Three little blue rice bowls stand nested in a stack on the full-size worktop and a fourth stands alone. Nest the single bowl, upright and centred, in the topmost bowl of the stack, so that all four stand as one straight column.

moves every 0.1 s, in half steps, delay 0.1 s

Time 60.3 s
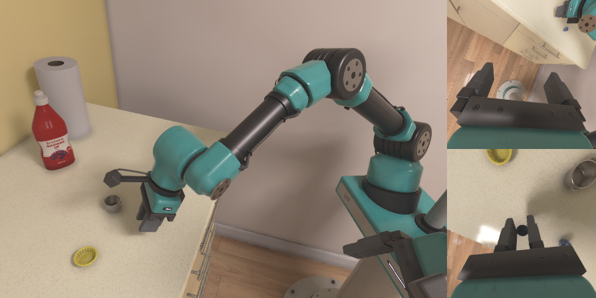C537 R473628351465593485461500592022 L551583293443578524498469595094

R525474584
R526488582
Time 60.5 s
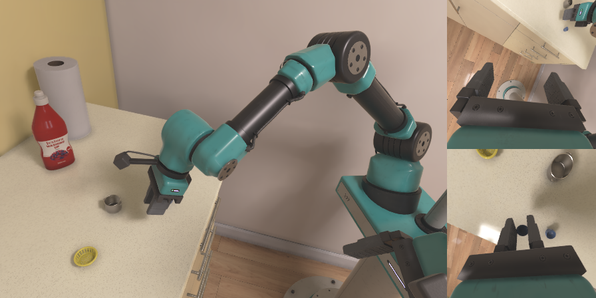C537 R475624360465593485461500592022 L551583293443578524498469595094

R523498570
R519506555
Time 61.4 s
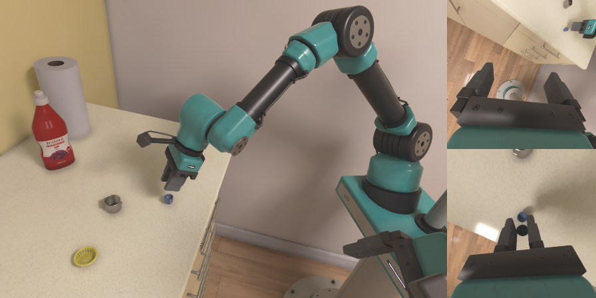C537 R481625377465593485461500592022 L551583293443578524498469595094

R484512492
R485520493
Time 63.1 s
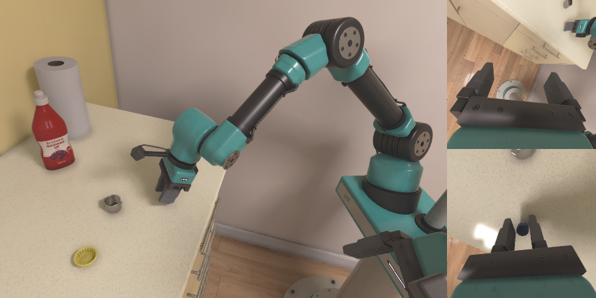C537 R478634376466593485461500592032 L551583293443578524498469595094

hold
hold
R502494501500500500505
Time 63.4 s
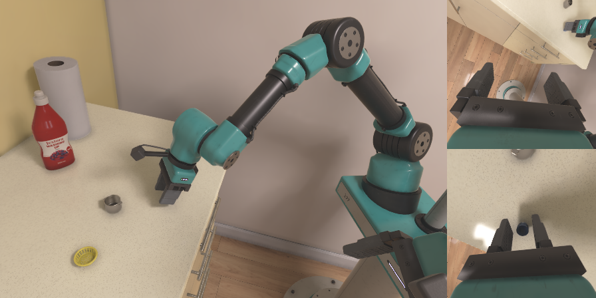C537 R478634376466593485461500592038 L551583293443578524498469595094

R502484501
R504470502500500500506
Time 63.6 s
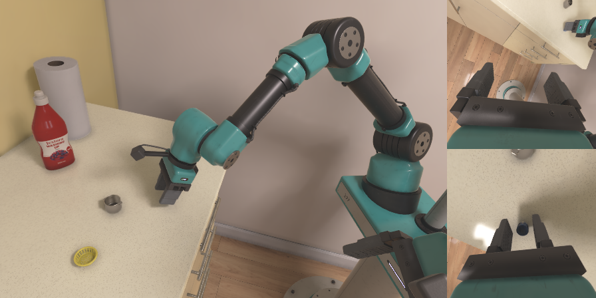C537 R478633376466593485461500592043 L551583293443578524498469595094

R507456503
R515442505500500500505
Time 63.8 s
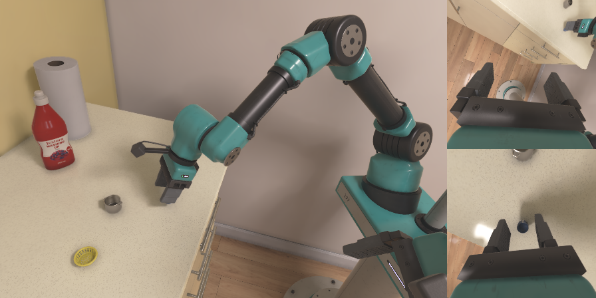C537 R478630376466593485461500592049 L551583293443578524498469595094

R524432509
R530430512500500500506
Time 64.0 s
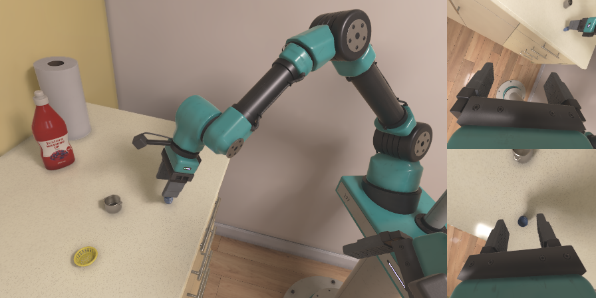C537 R479624377465593485461500592054 L551583293443578524498469595094

R529438513
R524452511500500500506
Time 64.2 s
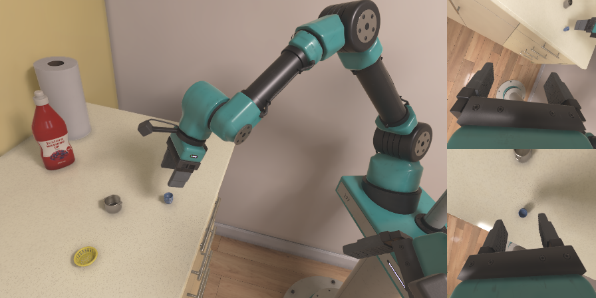C537 R483616378465593485461500592060 L551583293443578524498469595094

R519466507
R512482503
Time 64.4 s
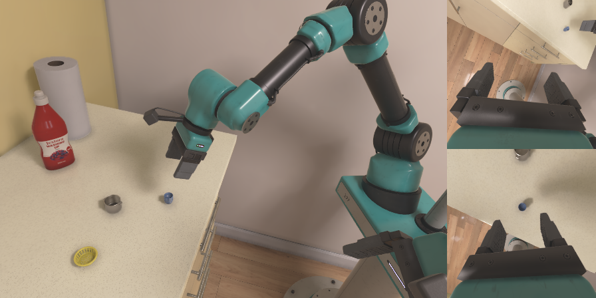C537 R486610379465593485461500592066 L551583293443578524498469595094

hold
hold
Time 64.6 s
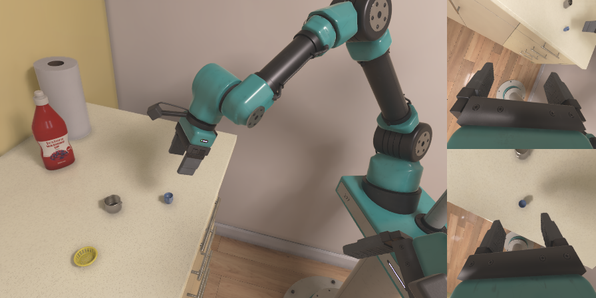C537 R487608380465593485461500592066 L551583293443578524498469595094

hold
hold
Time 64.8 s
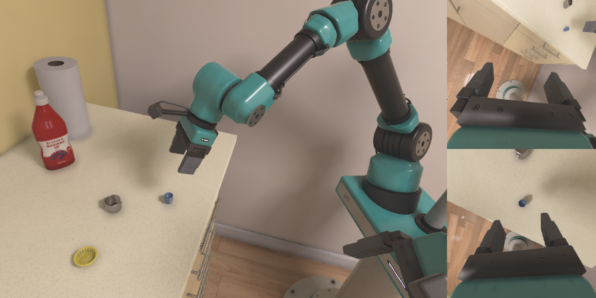C537 R487608380465593485461500592066 L551583293443578524498469595094

hold
hold
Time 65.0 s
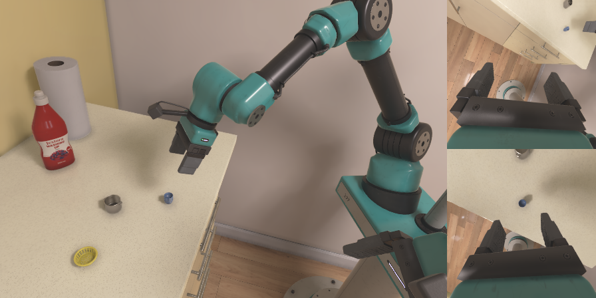C537 R487608380465593485461500592066 L551583293443578524498469595094

hold
hold
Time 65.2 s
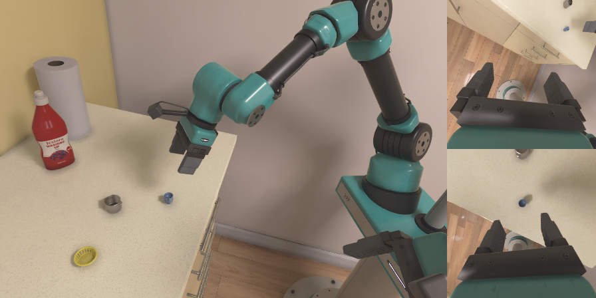C537 R487608380465593485461500592066 L551583293443578524498469595094

hold
hold
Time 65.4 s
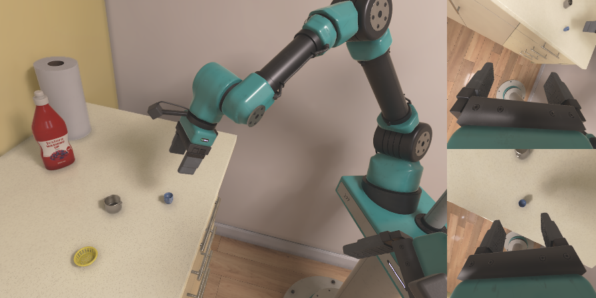C537 R487608380465593485461500592066 L551583293443578524498469595094

done
